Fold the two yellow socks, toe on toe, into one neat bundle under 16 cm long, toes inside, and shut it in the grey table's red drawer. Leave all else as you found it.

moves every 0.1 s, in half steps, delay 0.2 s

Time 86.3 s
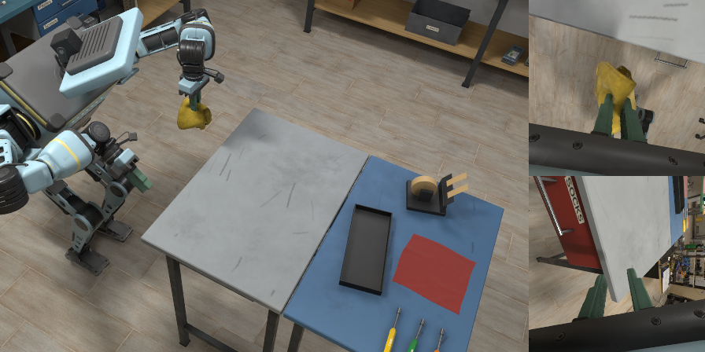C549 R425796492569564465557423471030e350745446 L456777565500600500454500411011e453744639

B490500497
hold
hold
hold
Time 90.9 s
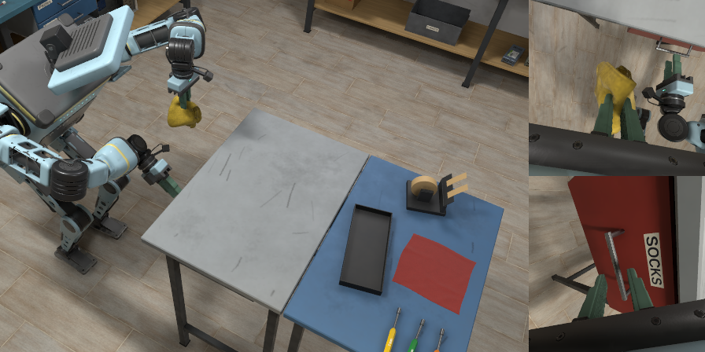C549 R447837518568564464557423470030e381770474 L451777566500600500453500412011e448744640

R520520487
R512510492
hold
R500500500
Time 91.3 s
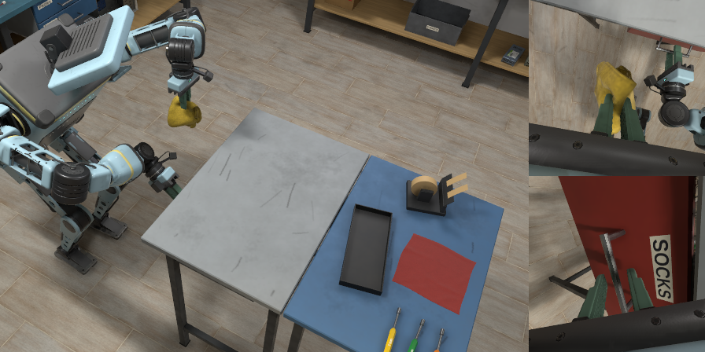C549 R452842515567565464557424470030e381773474 L451777566500600500453500412011e448744640

hold
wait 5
R500500498500500500470
hold
hold
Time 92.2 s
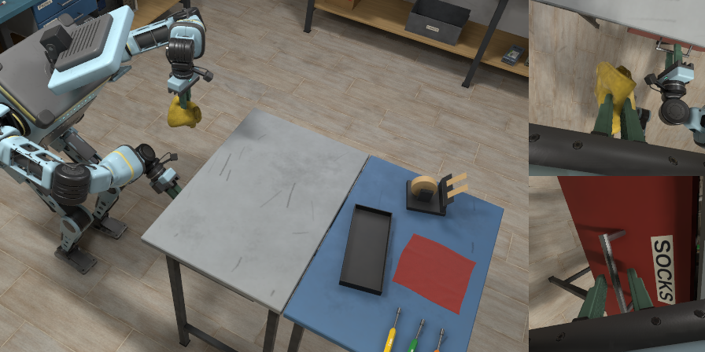C549 R453842515568565464557424470023e381773474 L451777566500600500453500412011e448744640

hold
R500498500
R488498506
R470498517
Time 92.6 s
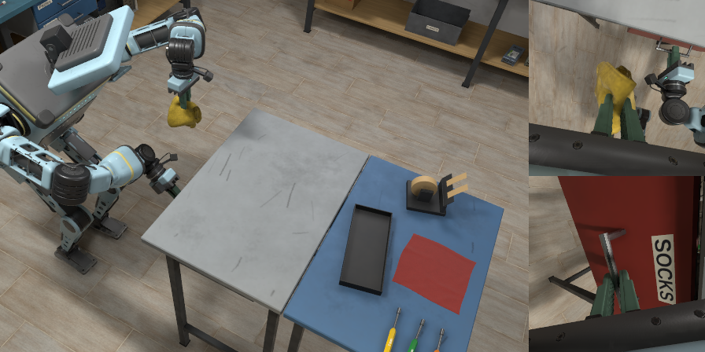C549 R453842515567565464557424470010e381773474 L451777566500600500453500412011e448744640

R443500530
R421500542
R413500548 L494500490
R413500548 L489504470
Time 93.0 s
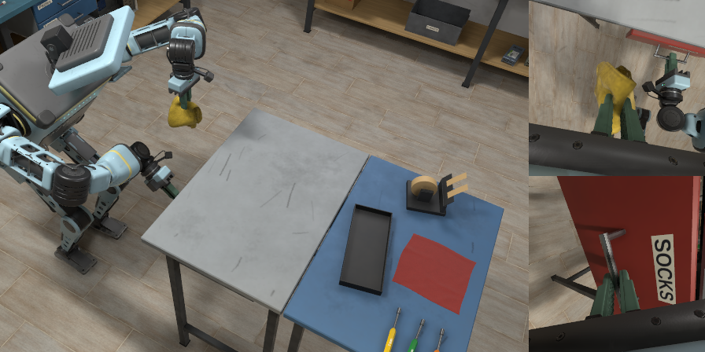C549 R442842521568564464557423470010e381774474 L451777566500600500453500412011e448744640

R413500548 L481508447
R411500548 L476510431
R411502550 L472510423
R411502548 L470512421
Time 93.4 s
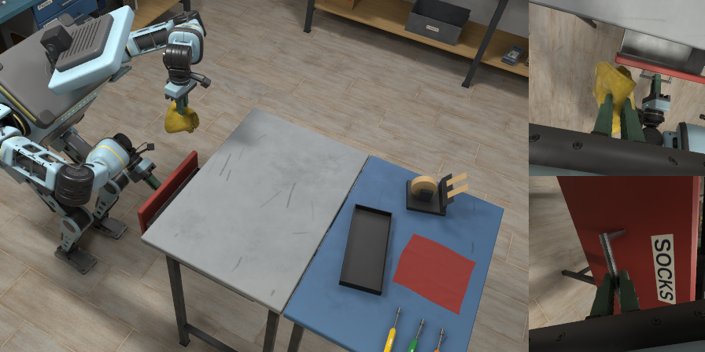C549 R425842530568564464557423470010e383777478 L447779554500600500453500412011e449743630

R411502548 L470512421
R411502548 L472512421
R421502544 L476510431
R435502536 L481508447
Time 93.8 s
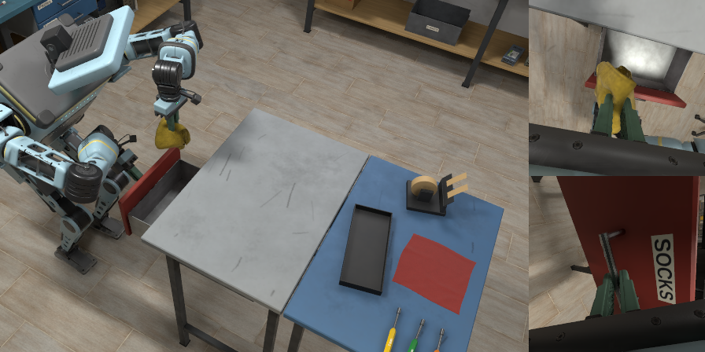C549 R408842539568564463556423470010e387783485 L442782537500600500453500412011e447744614

R457502523 L489504468
R476502513 L494502488
hold
L498498502500500500500
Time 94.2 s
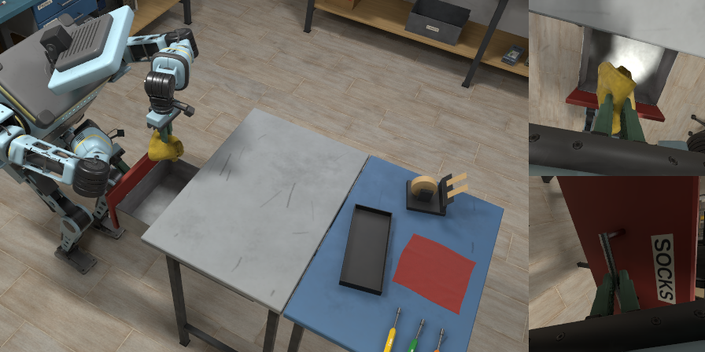C549 R402842542568564464556423470010e389785492 L440783531500600500453500412011e445744606

hold
Re504490506 L500498500
hold
hold
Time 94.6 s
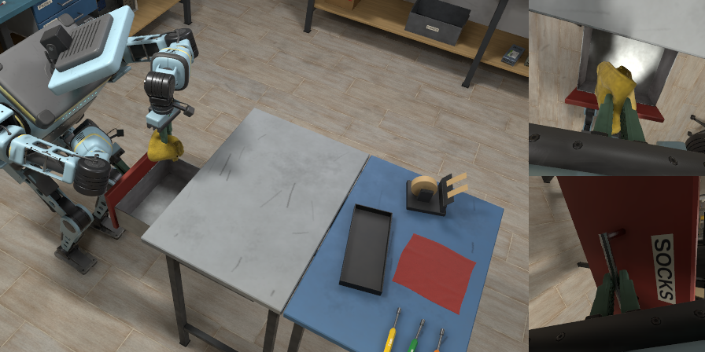C549 R402842542568564464556423470010e390783493 L440782531500600500453500412011e445744606

hold
hold
hold
hold
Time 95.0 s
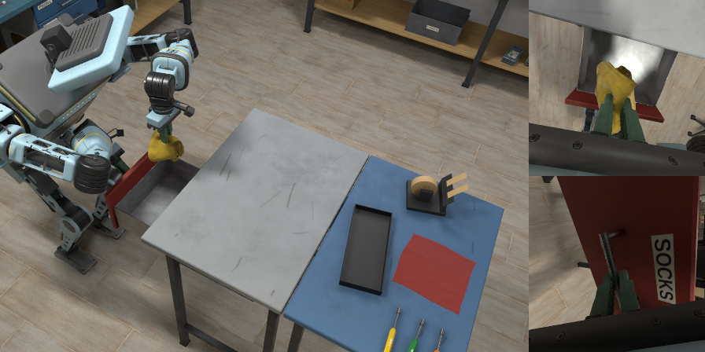C549 R402842542568564464557423470010e390783493 L440783531500600500453500412011e445744606

hold
hold
hold
hold
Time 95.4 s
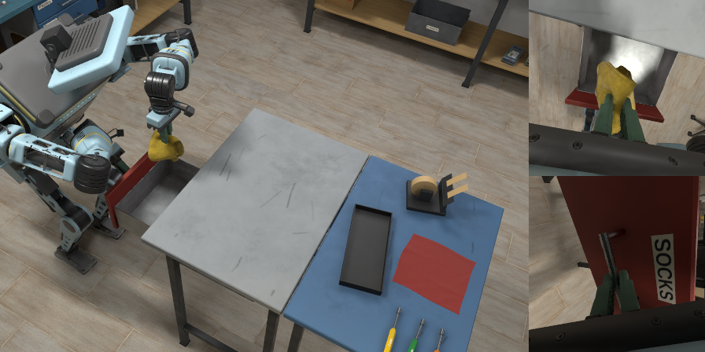C549 R402842542568564464557423470010e390783493 L440782531500600500453500412011e445744606

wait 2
L490520488
L483546472
L475574455
L472590445
L470600441e489544446
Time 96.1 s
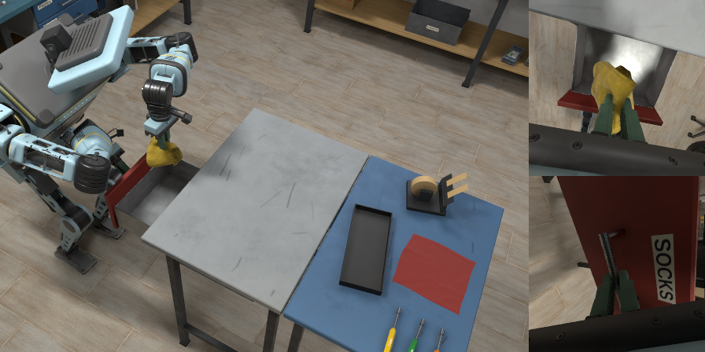C549 R402842542568564464557423470010e390783493 L436794524500600500453500412011e445748601

L471602445498500500500e487544450
L475602453496500500500
L479602461
L485604470494500502500
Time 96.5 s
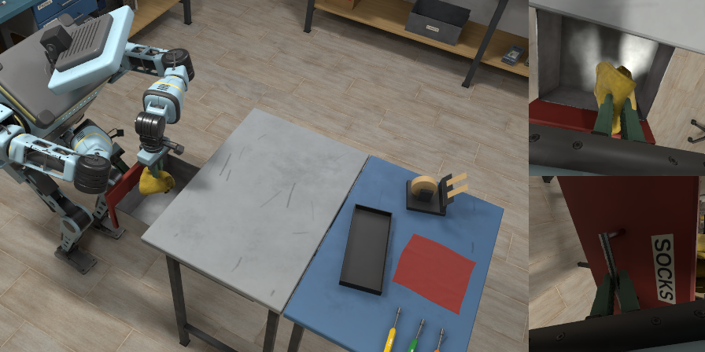C549 R401842542568564463557423470010e390783493 L430816513500600499453499412011e442758590

L489604482492500504500
L500592498486500508500
L508578514480502509500
L515560526476502511500
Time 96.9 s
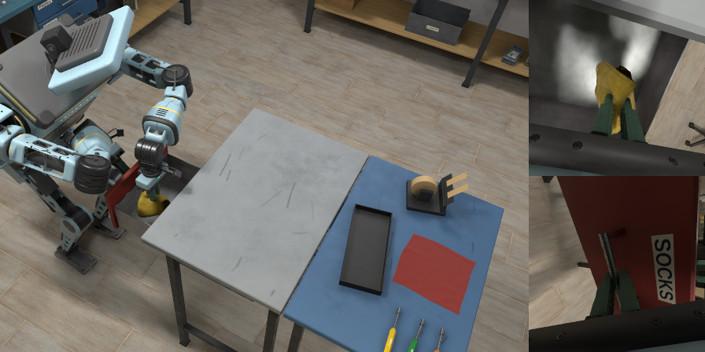C549 R401842542568564464557423470010e390783493 L429838510496600492454491412011e443772589

L517548532476500511500
L517540534476500511500
L517536534478500511500
L517532532482500509500
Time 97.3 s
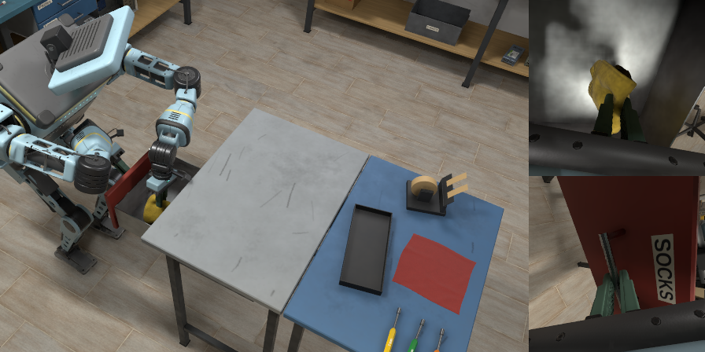C549 R401842542568564464557423470010e390783493 L432848517487596475455471415011e450782604

L517528530484500508500e509524554
L515526528486500508500
L515526528488500508500
L513526528488502506500
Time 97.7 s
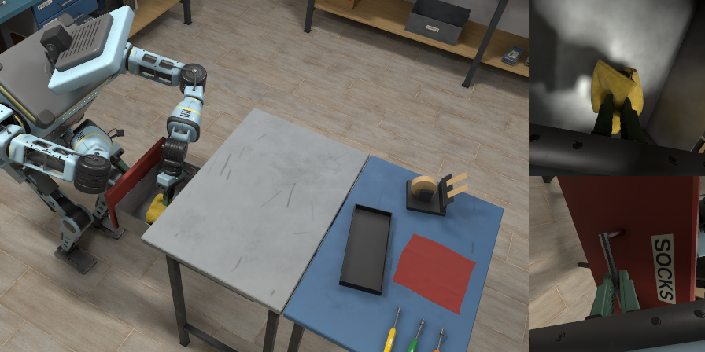C549 R401842542568564464557423470010e390783493 L436854523481591464458459419011e452787617

L513520524488500506500
L508512514
L502504506
hold
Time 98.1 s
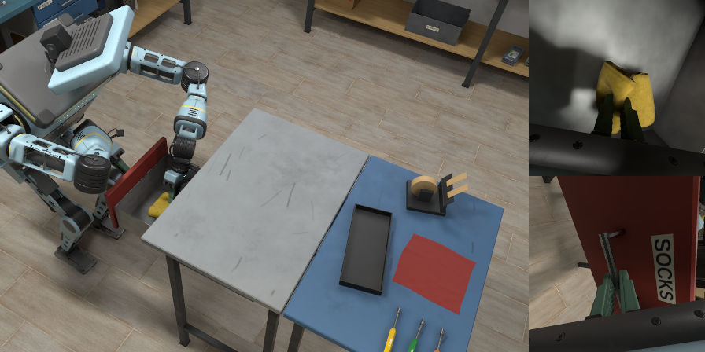C549 R401842542568564464557423470010e390783493 L438858528478588458459453422011e452792626

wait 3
L498498498
hold
hold
L498500500
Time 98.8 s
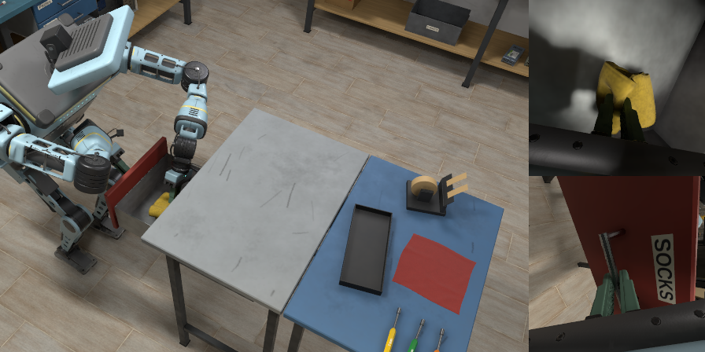C549 R401842542568564464557423470010e390783493 L438858527478588459459453421011e452792626

hold
L498500500500502500524
L500500502
L504498506
L506496512
L508490516
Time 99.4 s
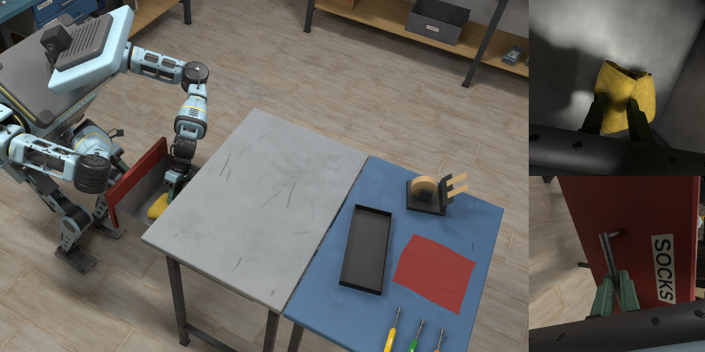C549 R401842542568564464557423470010e390783493 L438858528478588459459453422035e452792626

L509478518508500494500
L508462518518500491500
L506440518524500487500
L506422518530500483500
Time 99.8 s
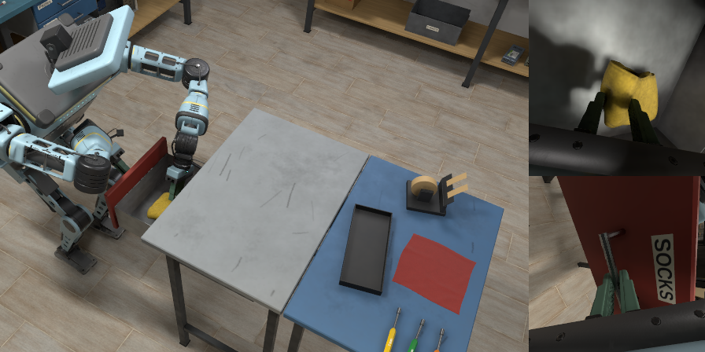C549 R401842542568564464557423470010e390783493 L440852532482593467457462418035e453788627

L506408518532500483500e503414460
L501400522532500483500
L501398536528500487500
L501404550520500491500
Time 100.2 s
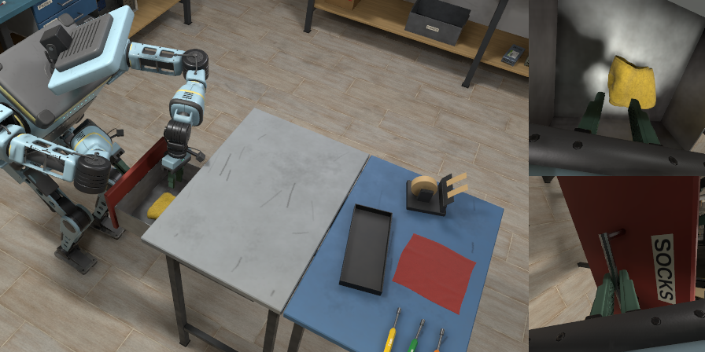C549 R401842542568564464557423470010e390783493 L441835536494599486454485413035e454771620

L500410564512500494500
L498416572508500496500
L496422574506500498500e492454560
L496428570504500498500
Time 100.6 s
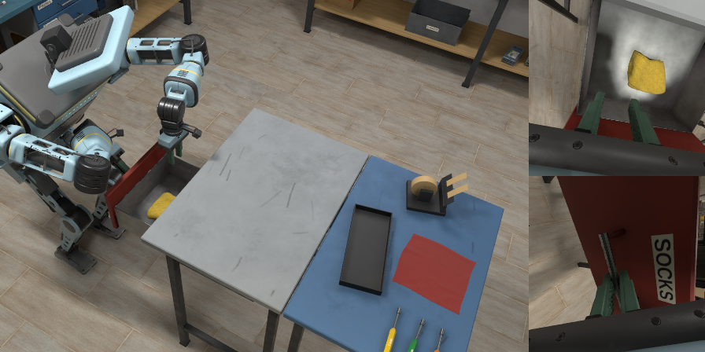C549 R401842542568564464557423470010e390783493 L441815548499600497453497412035e453759627

L498442556
L499460538502502500500
L499480520
L500494506502500500500
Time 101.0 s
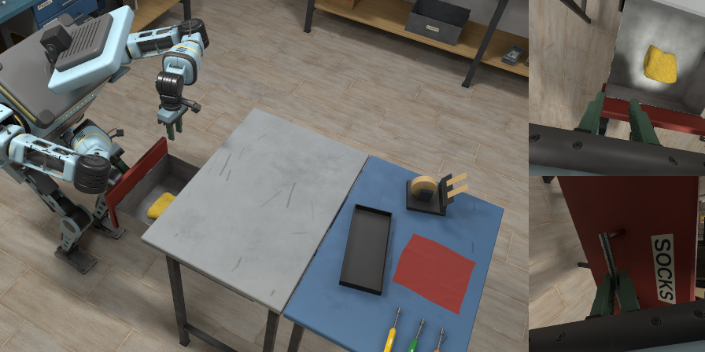C549 R401842542568564464557423470010e390783493 L441802561500600499453499412035e451752638

L498500500
hold
R500502500
R534502483
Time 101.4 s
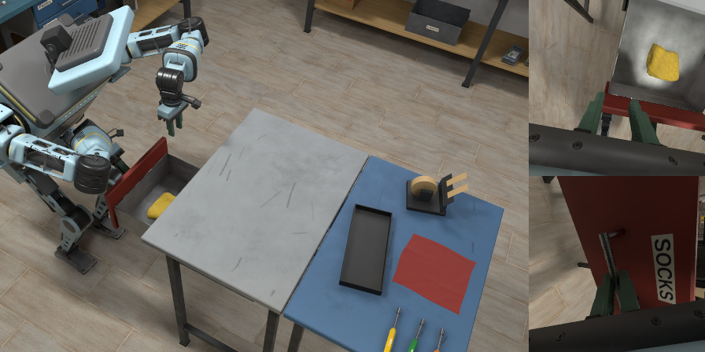C549 R401842542568564464557423470010e390783493 L441801561500600500453500412035e451752638

R575502462
R608502445
R612504443
R610504445500500498500
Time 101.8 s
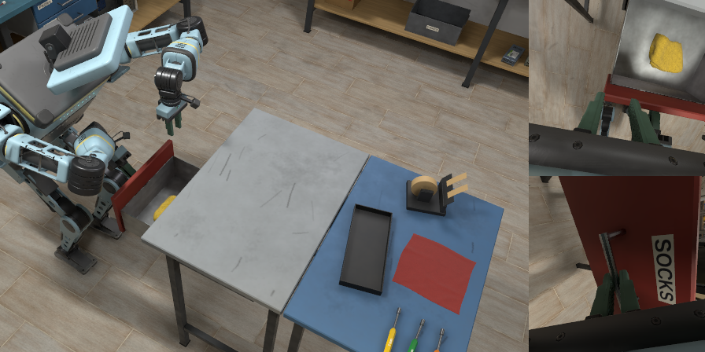C549 R416842534567565464558424470010e387777484 L441801561500600499453500412035e451752638

R610504445
R612504445
R607504447
R591504456
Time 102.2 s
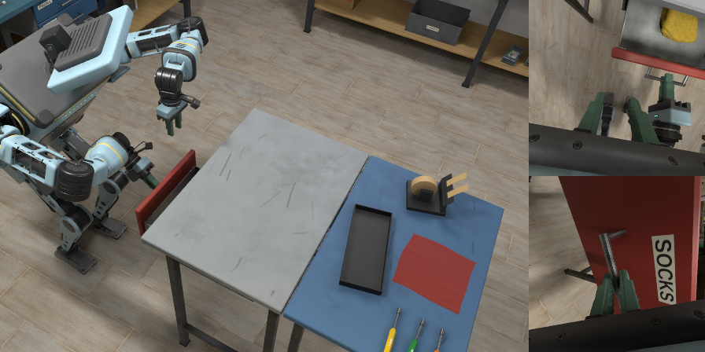C549 R437842523567565464558424470010e383773476 L441801561500600499453500412035e451752638

R571504466
R553504475500500500500
R538504483
R526504491
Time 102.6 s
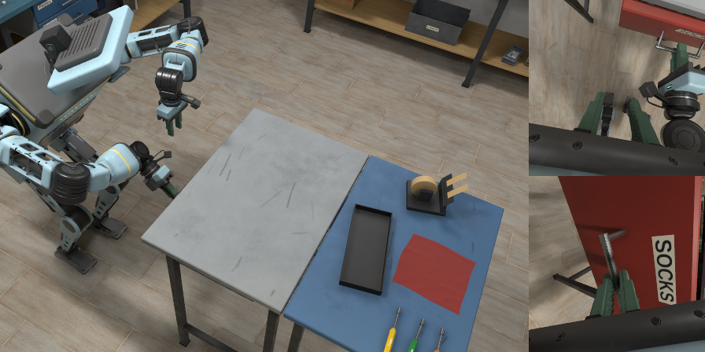C549 R450843517567565464558424470010e382772474 L441801561500600499453500412035e451752638

R518504492
R514502494500502498500
hold
hold
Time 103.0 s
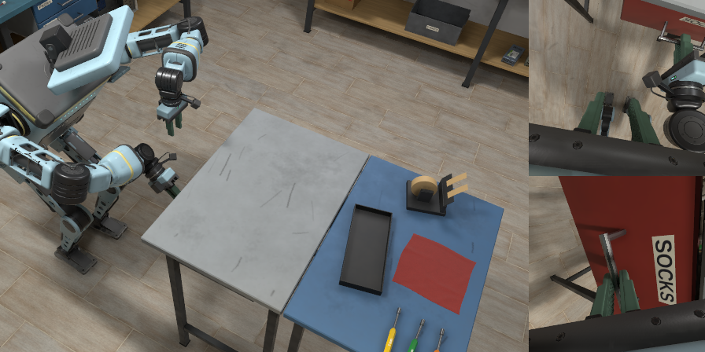C549 R452843516567565464558424470010e382773474 L441801561500600499453500412035e451752638

R510502496
R512502494500502498500
hold
hold
R510502496
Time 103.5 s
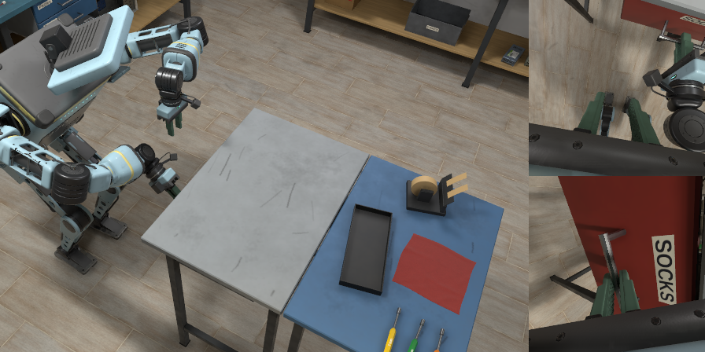C549 R452843515567565464558424470009e382773474 L441801561500600499453500412035e451752638

R512502494
hold
hold
hold
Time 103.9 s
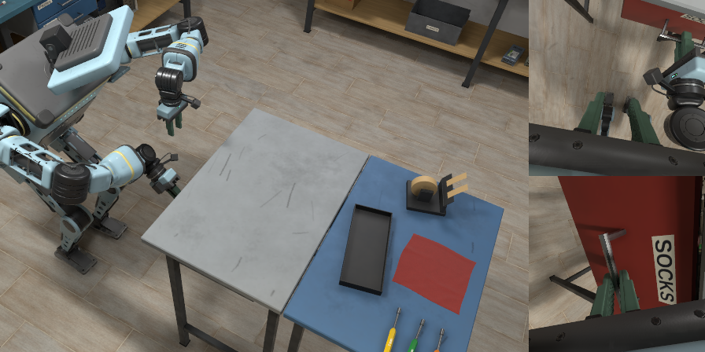C549 R453843515567565464558424470009e382773474 L441801561500600499453500412035e451752638

hold
R504502498498502498520
R498502500
R494500504
R490494508
R484484512
R474474515
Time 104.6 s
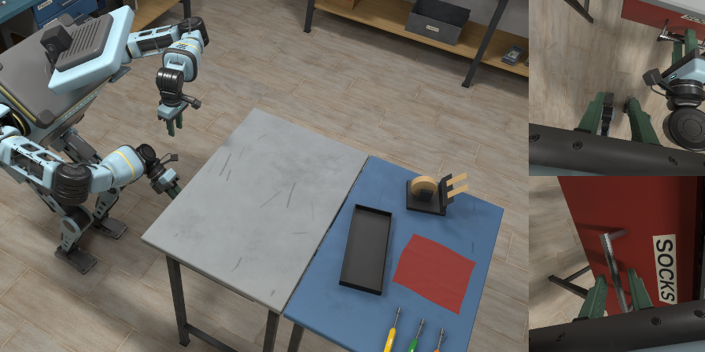C549 R452842515567564463557424470029e382773475 L441801561500600499453500412035e451752638

R459462521
R447452529
R443446532
R445448530e500464506
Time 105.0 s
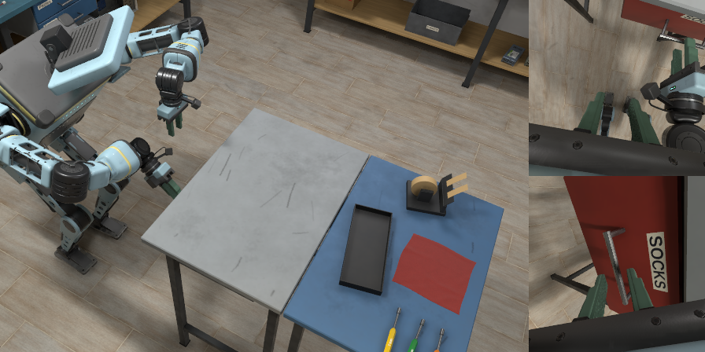C549 R443834520567564463557423470029e381768474 L441801561500600499453500412035e451752638

R457458523
R470470517
R484486510
hold
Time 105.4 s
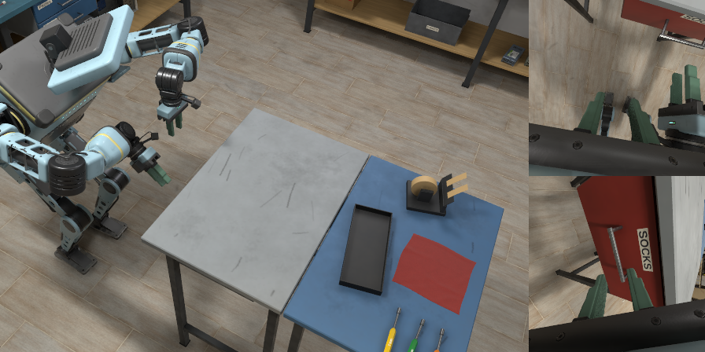C549 R434825525567564463557423470029e381762475 L441801561500600499453500412035e451752638

hold
hold
hold
hold
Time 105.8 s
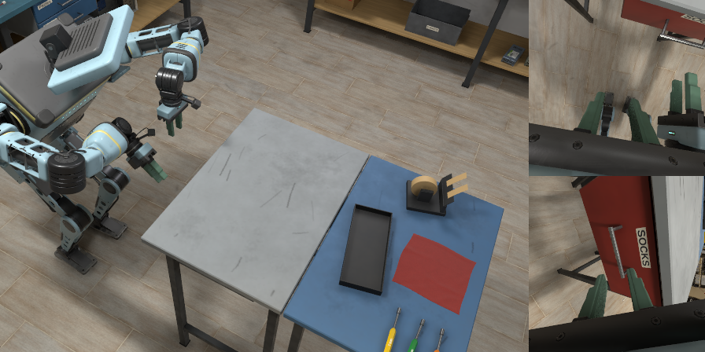C549 R433824526567564463557423470029e381762475 L441801561500600499453500412035e451752638

hold
hold
hold
hold
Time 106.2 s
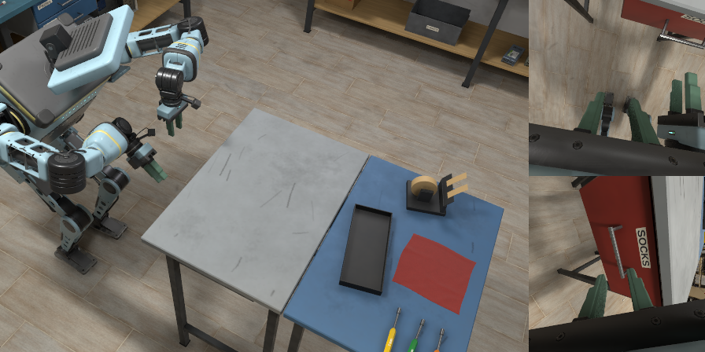C549 R433824526567564463557423470029e381762475 L441801561500600499453500412035e451752638

hold
hold
hold
hold
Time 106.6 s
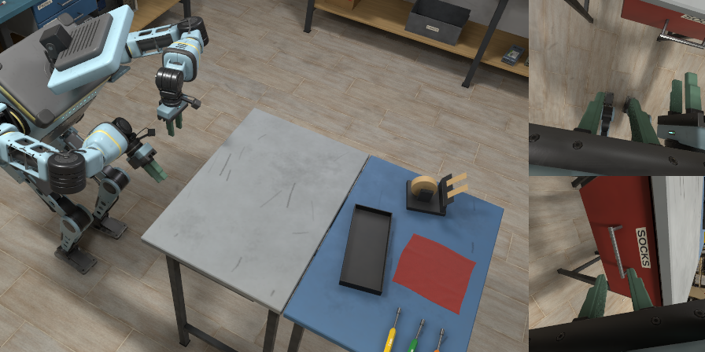C549 R433824526567564463557423470029e381762475 L441801561500600499453500412035e451752638

done
